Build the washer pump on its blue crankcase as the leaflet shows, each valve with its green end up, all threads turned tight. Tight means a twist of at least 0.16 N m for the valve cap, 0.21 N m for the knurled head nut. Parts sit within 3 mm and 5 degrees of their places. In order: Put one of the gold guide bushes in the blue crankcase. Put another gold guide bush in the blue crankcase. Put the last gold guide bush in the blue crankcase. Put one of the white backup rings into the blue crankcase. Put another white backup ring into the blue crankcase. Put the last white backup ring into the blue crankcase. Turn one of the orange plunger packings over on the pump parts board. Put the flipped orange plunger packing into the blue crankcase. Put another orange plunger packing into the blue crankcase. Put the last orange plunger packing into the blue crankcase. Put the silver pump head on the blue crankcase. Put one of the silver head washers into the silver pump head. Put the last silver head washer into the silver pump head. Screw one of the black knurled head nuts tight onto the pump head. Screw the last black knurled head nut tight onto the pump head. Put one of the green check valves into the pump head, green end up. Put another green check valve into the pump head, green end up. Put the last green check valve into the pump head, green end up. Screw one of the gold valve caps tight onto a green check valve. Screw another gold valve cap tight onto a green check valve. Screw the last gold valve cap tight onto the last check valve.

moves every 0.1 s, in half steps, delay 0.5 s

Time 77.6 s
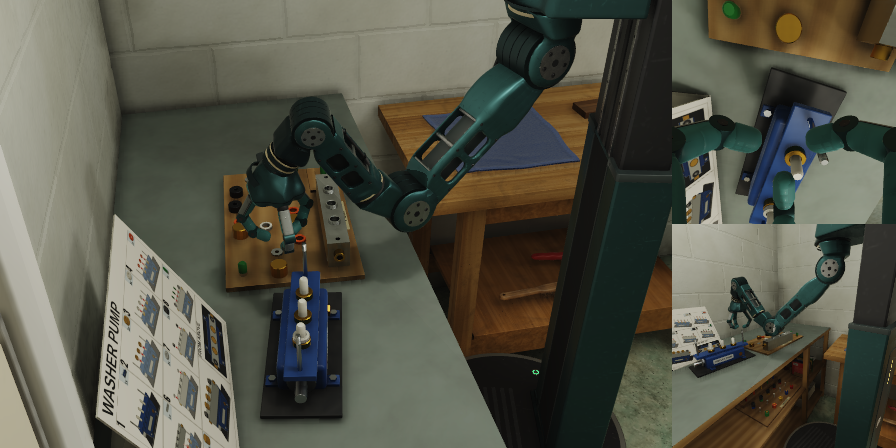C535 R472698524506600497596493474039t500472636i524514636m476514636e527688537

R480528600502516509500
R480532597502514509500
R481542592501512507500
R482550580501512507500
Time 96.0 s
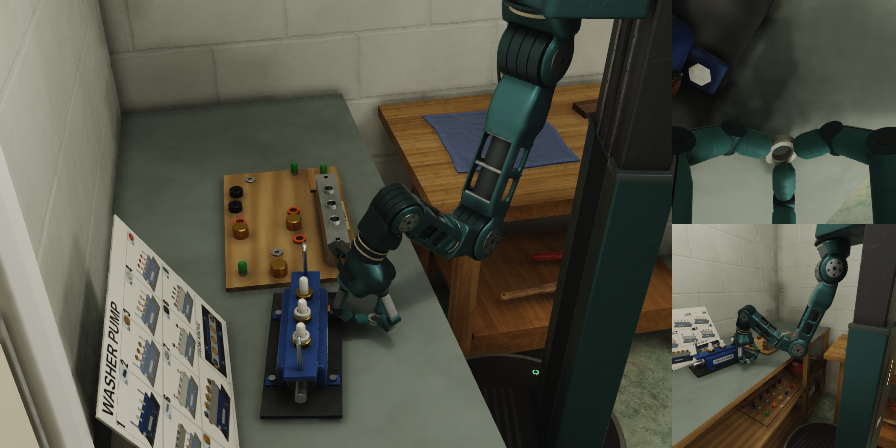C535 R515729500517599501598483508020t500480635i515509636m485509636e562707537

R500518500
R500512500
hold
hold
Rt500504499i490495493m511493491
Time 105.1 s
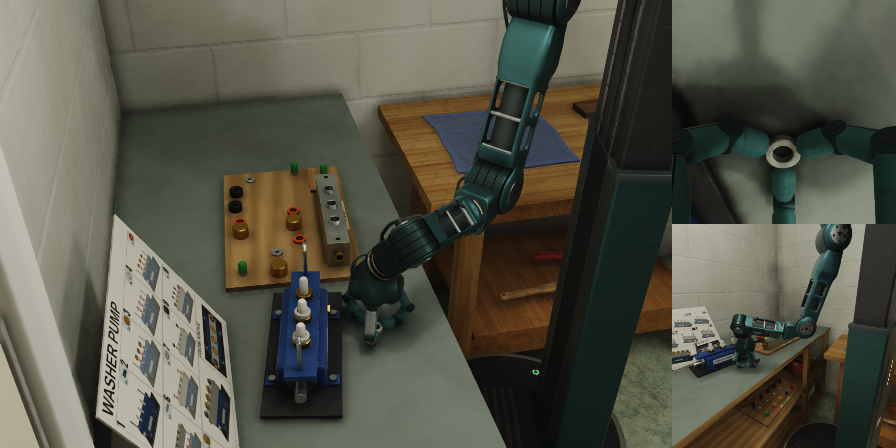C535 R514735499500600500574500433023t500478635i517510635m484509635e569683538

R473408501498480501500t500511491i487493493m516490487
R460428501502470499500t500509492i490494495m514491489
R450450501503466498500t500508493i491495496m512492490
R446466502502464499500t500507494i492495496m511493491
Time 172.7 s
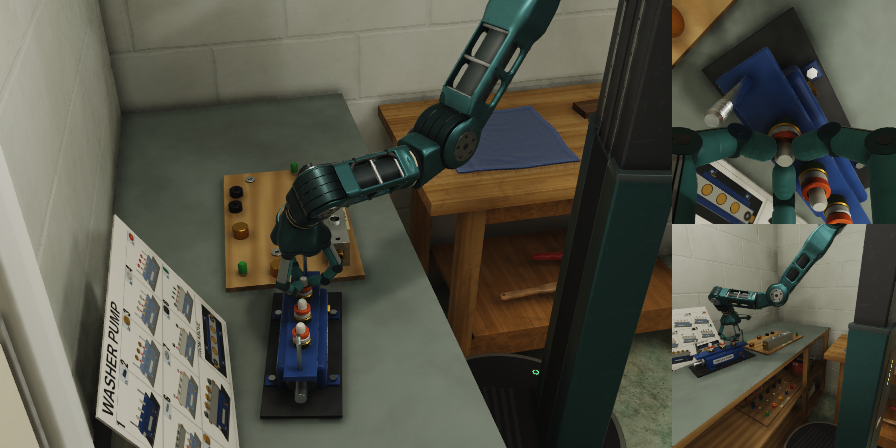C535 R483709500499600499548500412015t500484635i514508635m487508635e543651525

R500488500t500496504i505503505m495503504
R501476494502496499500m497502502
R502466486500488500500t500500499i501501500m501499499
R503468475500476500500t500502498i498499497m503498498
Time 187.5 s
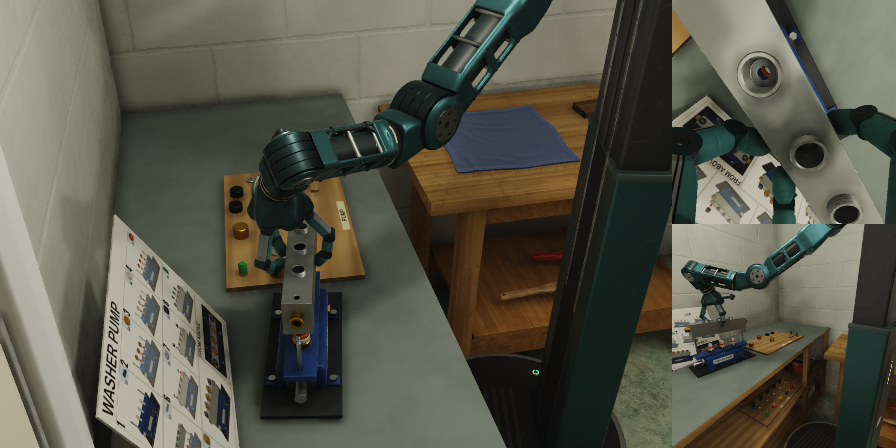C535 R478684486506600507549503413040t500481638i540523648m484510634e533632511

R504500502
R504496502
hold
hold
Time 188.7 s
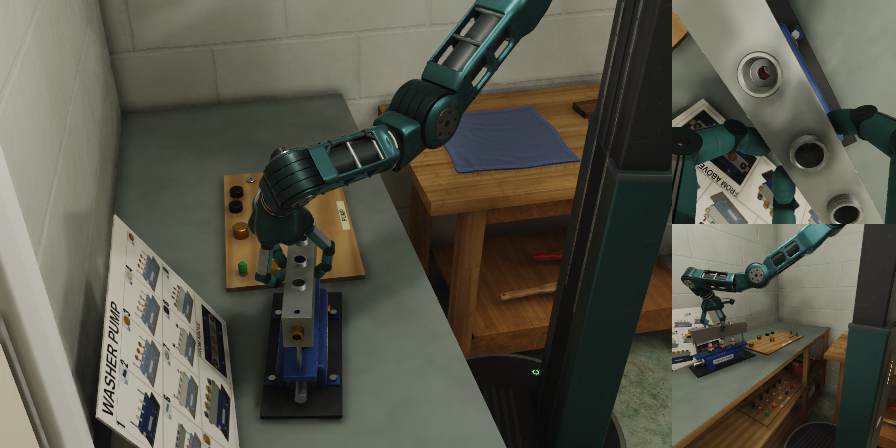C535 R478691486505600508549504413040t500481638i540523648m484510634e533632510

R501522502
R500512500m514492488e478446479
R504506502e475434474
Re484454482
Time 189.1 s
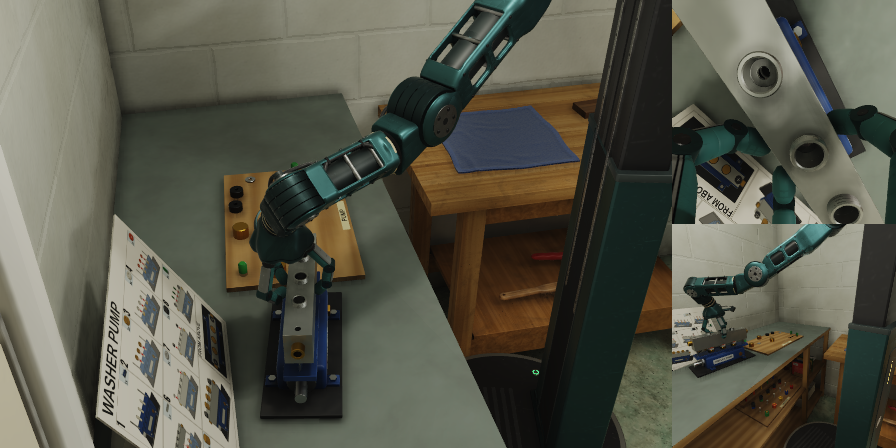C535 R478702486506600508549504413039t500481638i540523648m484509633e532630509

Rm514492489e494484492
hold
hold
R501506502501500502500t500504499i460477479m512493493e514534512
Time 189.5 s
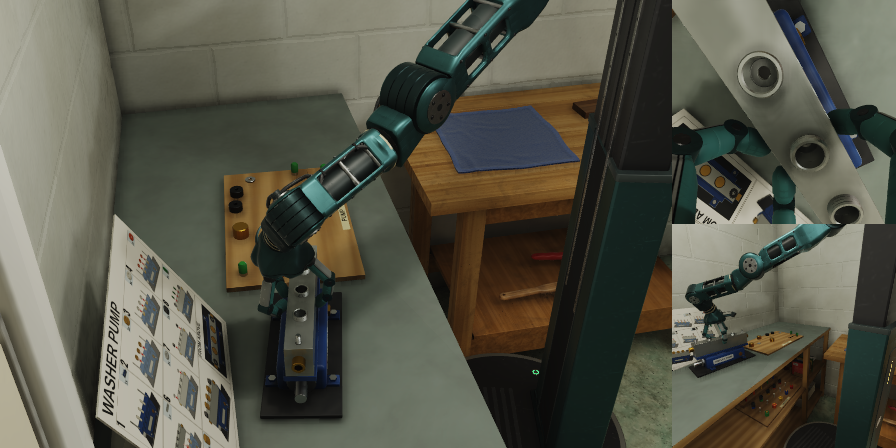C535 R478705486505600508549504413039t500481637i540523647m484509633e528620506

R504500502t500492507i475485493m499501507e525566521
R504494502t500474514i496498504m484510516e523554523
R504494502499500498500t500470514i504502505m476514517e513530513
R498494501t500476508i507504504m475514512
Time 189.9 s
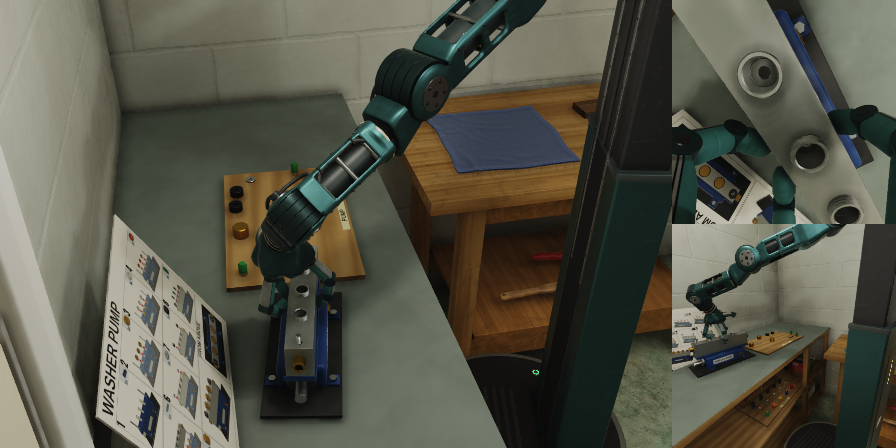C535 R478705486506600508549504413039t500481637i540523647m484509633e527617505

R498492501t500490502i507504502m482510506
R501478502i503502500m492504502
R501464502t500500499i500500499
R501454502t500499500m501500500
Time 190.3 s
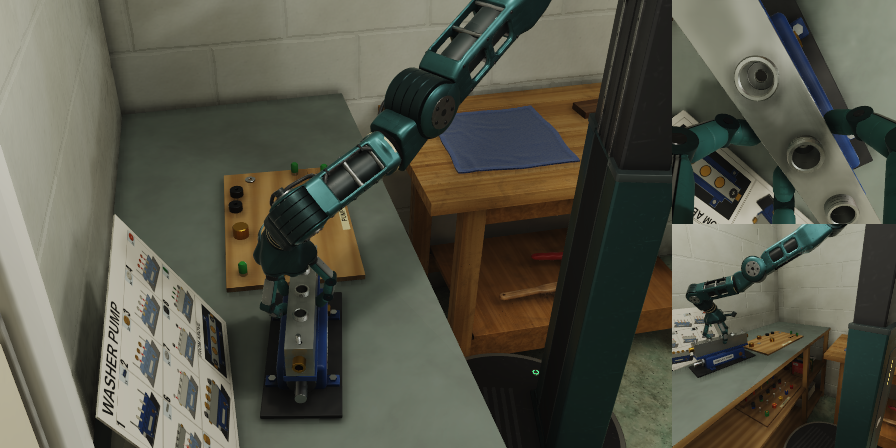C535 R479704486505600508549504413063t500460650i539523651m471517647e531628508

R501454502i499500500
R500472500
R500492500
hold
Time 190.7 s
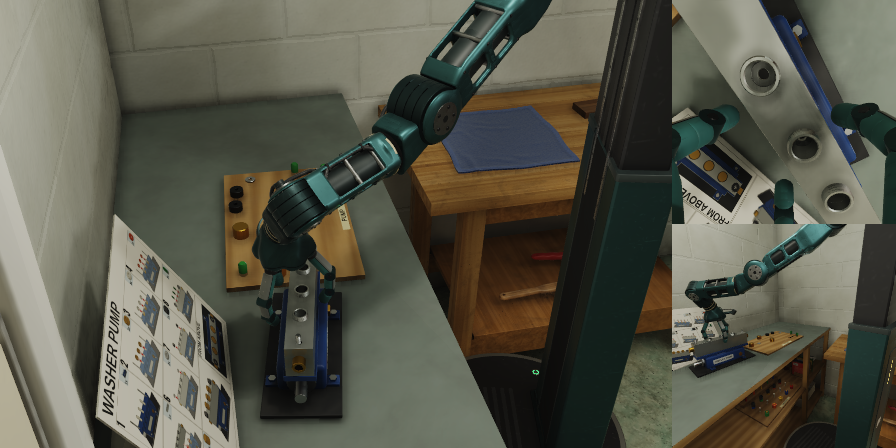C535 R479700486505600508549504413086t500450652i545526653m455526653e532631510

hold
hold
hold
R496500498
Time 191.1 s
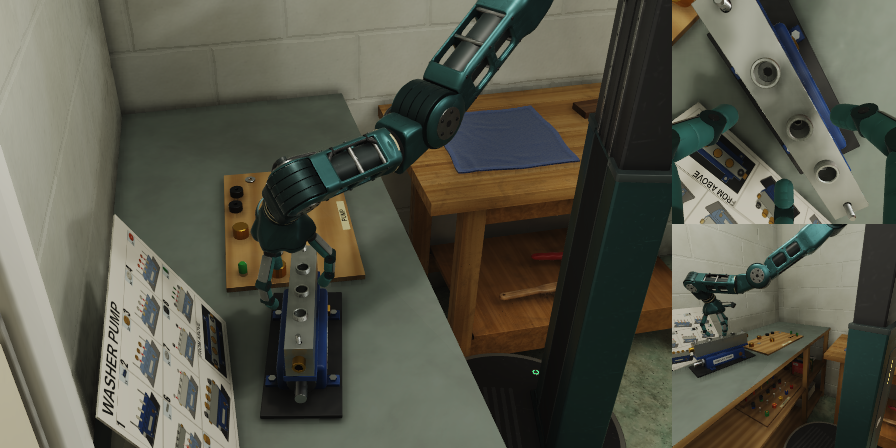C535 R479694486505600508549504413086t500449653i544526652m455526653e533632511

R496502498
hold
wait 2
R496498518t500504500i496498500m504498500
R494498541498498501500t500510496i491495496m509495497
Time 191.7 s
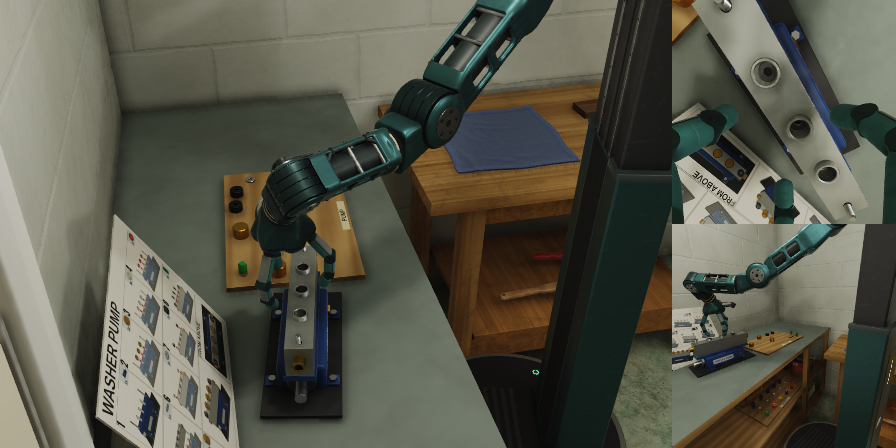C535 R478694486505600508549504413086t500449653i544526652m455526653e532631510

R491498569t500512492i490494492m510494493
R487498590497498502500t500512489i490494489m510494489
R484496599497496502500t500512488i489494488m511494487
R484496602497496502500t500511491i490494491m510494490
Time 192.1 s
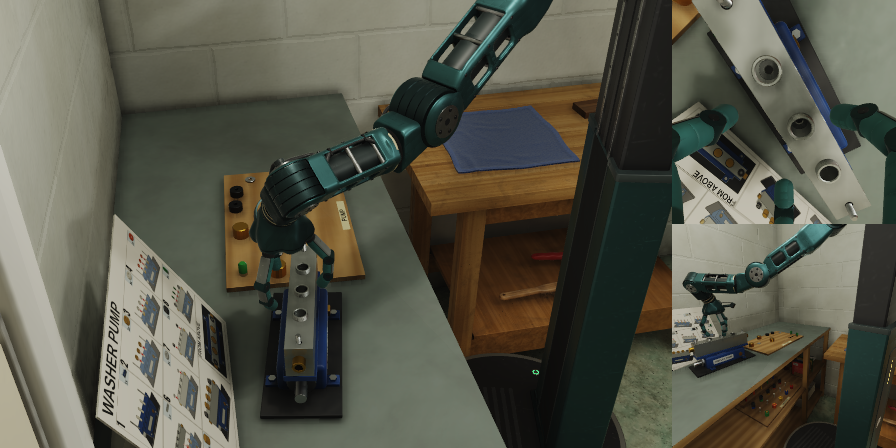C535 R478694487505600508549504413085t500450653i544525652m456525653e533633511

R484496602497496502500i495497495m508496495
R484498602497496502500m502499498
R484498602497496502500t500502500i498499500m502499500
R483496600497496502500t500499504i493496497m507496497
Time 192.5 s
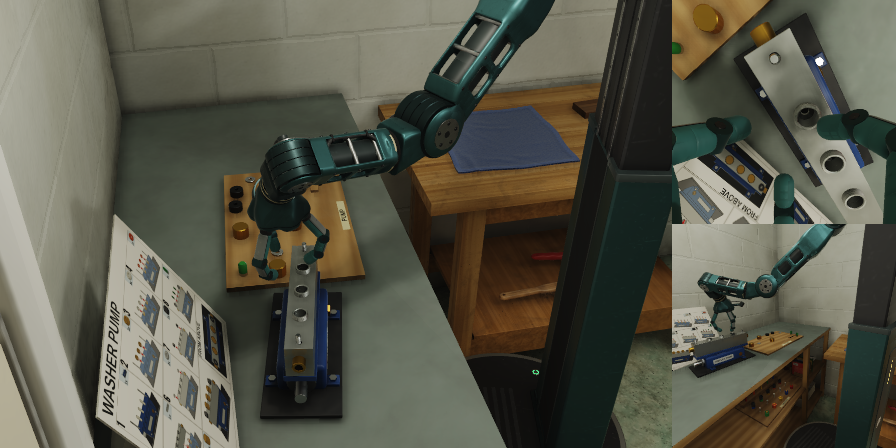C535 R475693505503600505551503414053t500466641i530517641m470517642e536645524

R483498598498496501500t500492504i498499500m501499500
R485500594498496501500t500500499
R488502581498498501500t500503497
R490504564498498501500
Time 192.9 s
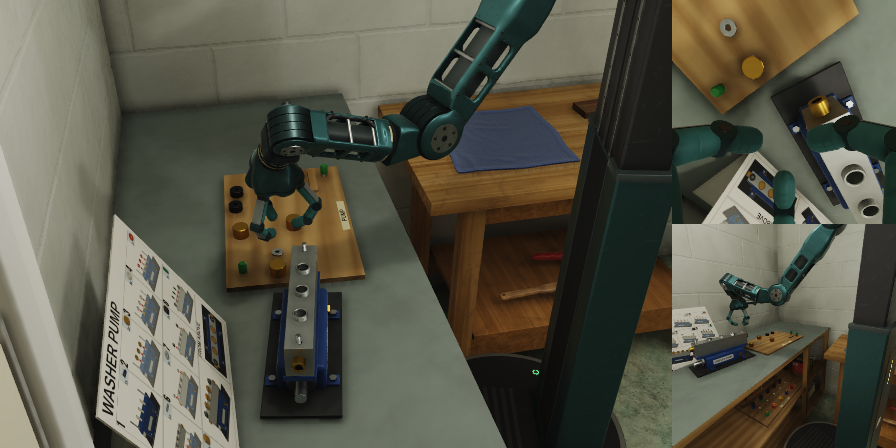C535 R471692530501600502554501416038t500473637i524514636m476514636e538652537

R492508542498498501500
R497510525
R499506511
hold
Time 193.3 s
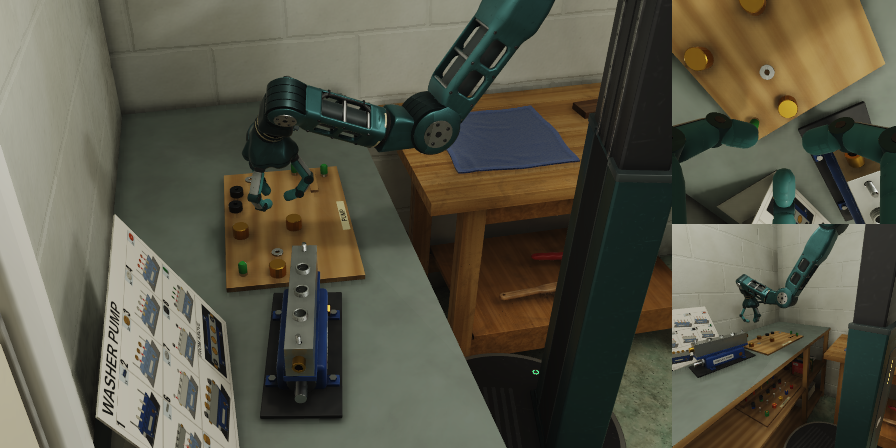C535 R468692547501600500555500417036t500472638i522513636m478513636e539654547

hold
hold
R500508500e502508499
R500522500e502522499
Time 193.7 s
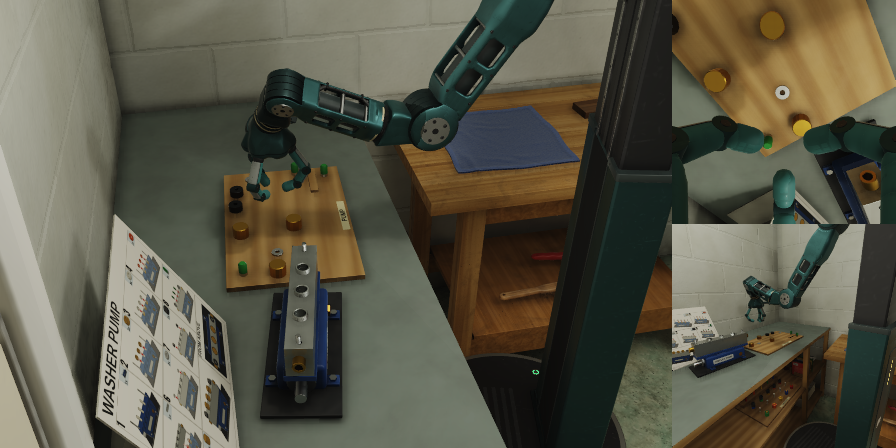C535 R467694553500600500556499417036t500474637i522513636m477513636e539655550

R502536499e502536499
R500546500e503542500
R500552500e503544500
R500550500e503544500
R500542500e500542500
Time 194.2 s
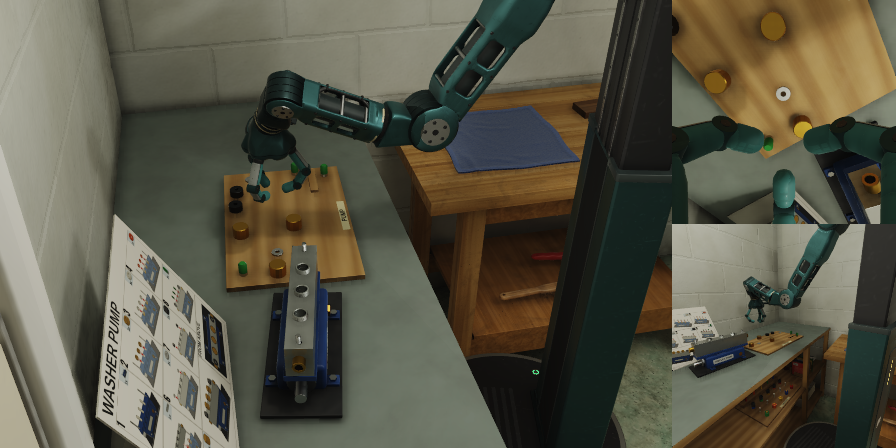C535 R467696553500600500556500417036t500474637i522513636m477513636e539657550

R500536500e500540500
R499538498e500540500
R499540498e500542500
R500542500e500544500
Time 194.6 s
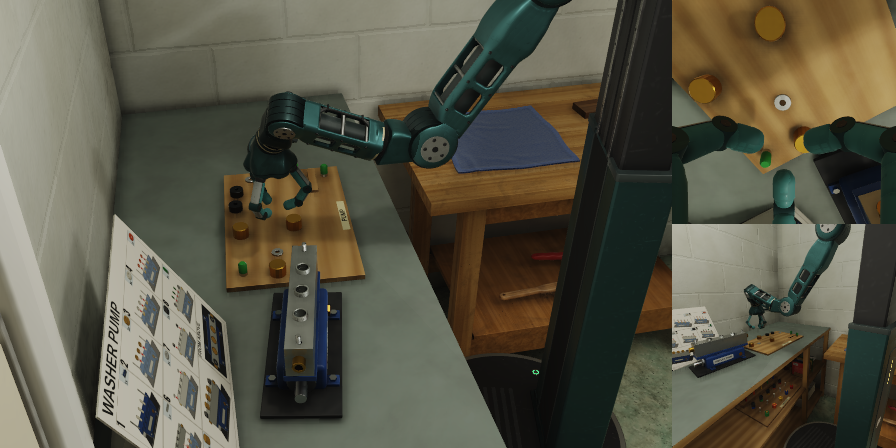C535 R467708553500600500556500417036t500474637i522513636m477513636e540667550

R500542500e500544500
R500536500e500542500
R500522500e497534500
hold
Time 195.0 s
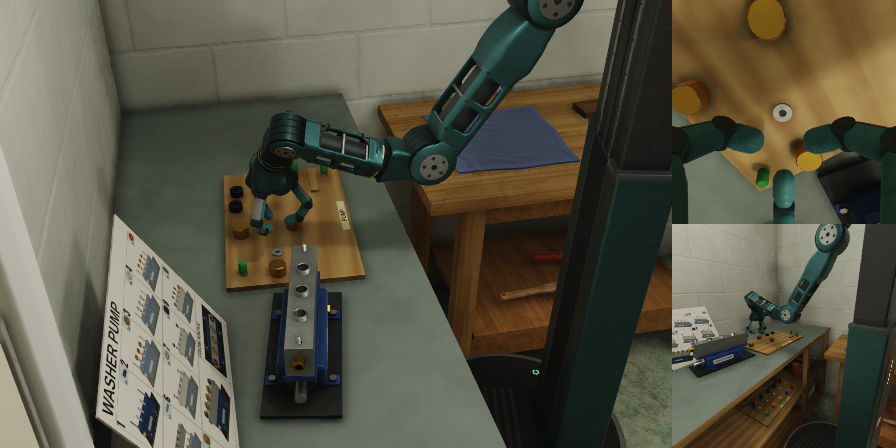C535 R467716553500600500556500417036t500474637i522513636m477513636e540676550

hold
hold
hold
hold
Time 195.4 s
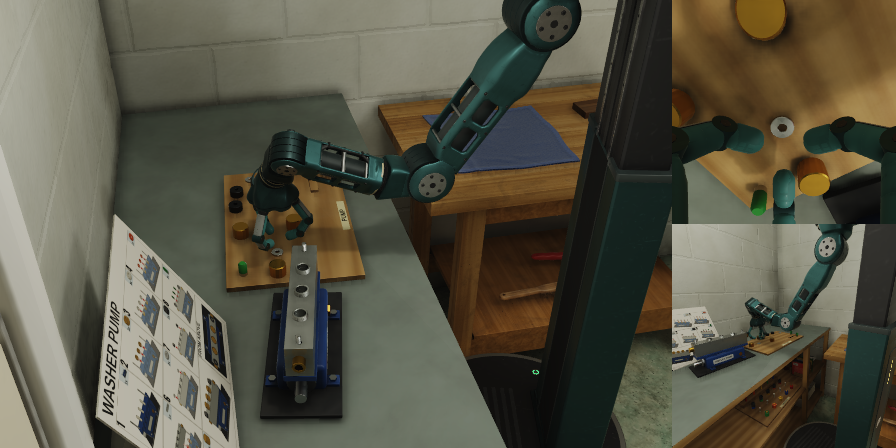C535 R467723553500600500556500417036t500474637i522513636m477513636e539684550

R500522500t500504500i497498500m503498500
R502538499t500505500i496498500m504498500
R502538499t500505500i496498500m504498500
R500530500t500504500i496498500m504498500
R500522500t500503500i496498500m504498500
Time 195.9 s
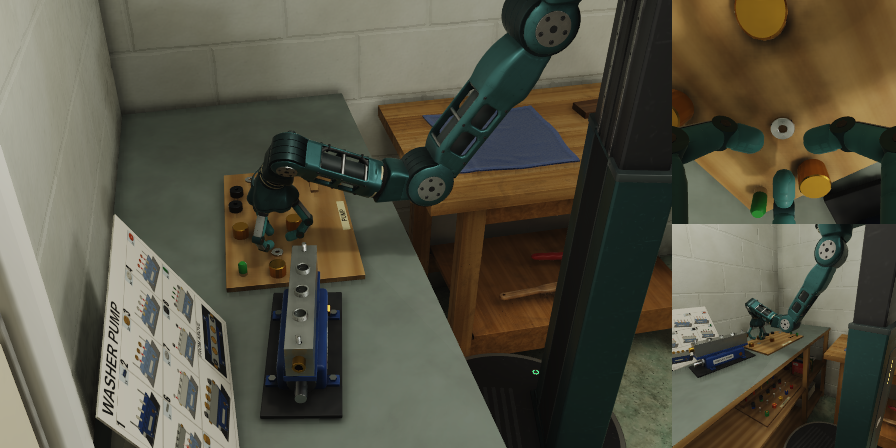C535 R467723553500600500556500417036t500474637i522513636m477513636e539685550

R500514500t500503500i496498500m504498500
R500508500t500503500i496498500m504498500
R501508502500500500500t500503500i496498500m504498500
Rt500499500i499500500m501500500
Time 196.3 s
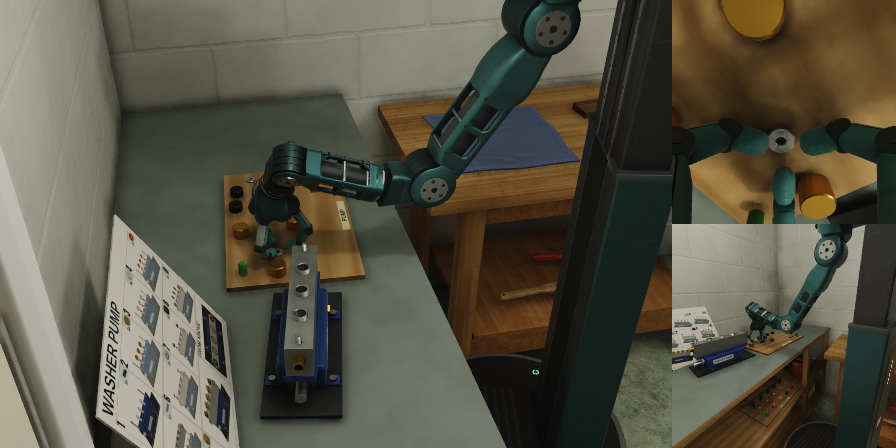C535 R467730553500600500556500417027t500479637i519511636m481511636e541686550

Rt500501499i497498498m503498498
Rt500502498i496498497m504498497
hold
hold
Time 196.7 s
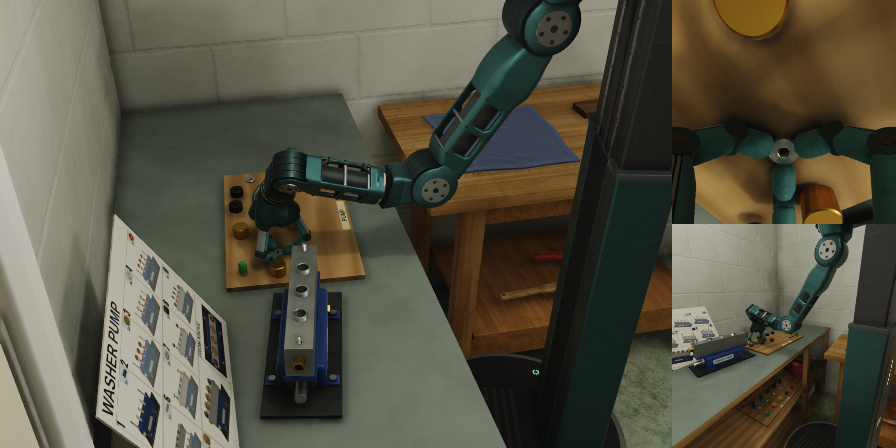C535 R467732553500600500556500417019t500482636i515509636m485509636e541686550

R503506500
R503504500
R502500499
R502496499
R500490500
R500484500i496497498m504497498
R501478502t500503498i495497497m505497497
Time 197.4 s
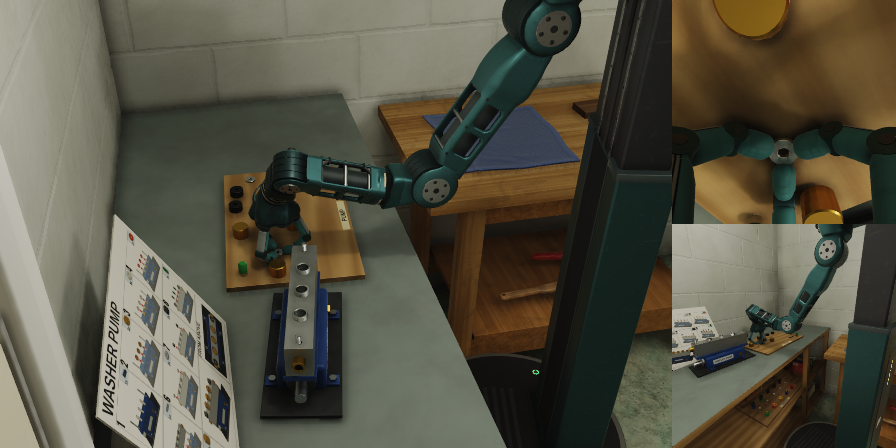C535 R467732553499600500556500417018t500482635i515509635m485509635e541686550

R501478502
R500486500t500504498i494496496m506496496
Ri493496495m507496495
Rt500505497i492495495m508495495
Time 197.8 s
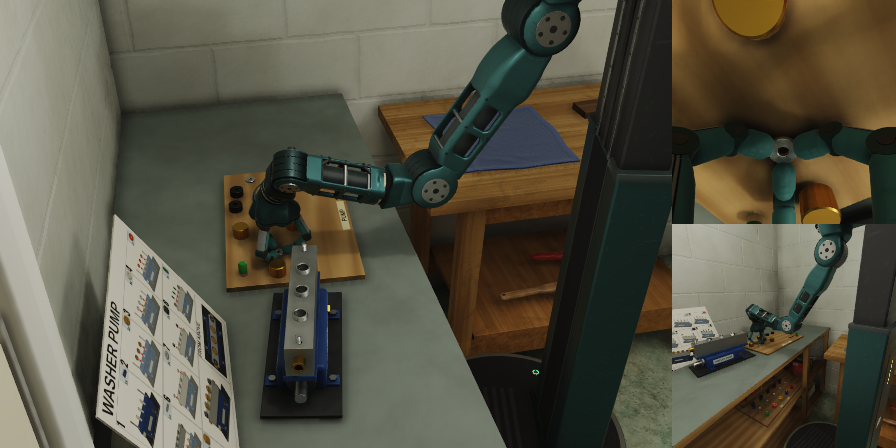C535 R467730553500600500556500417018t500482636i515509635m485508635e541686550

Rt500506497
R500498500t500506496i491494494m509495494
R500490500t500507496i490494493m510494493
R500480500t500507495
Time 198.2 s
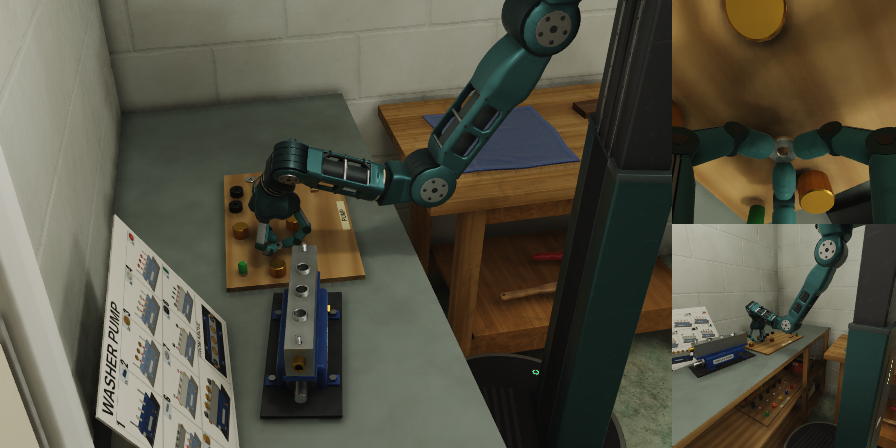C535 R467727553500600500556500417018t500482636i515508636m485508636e540685550

R500464500t500508495i489493492m511493492
R498450501i488493491
R500440500t500509494i488492491m512493491
R502434499i487492490m513492490
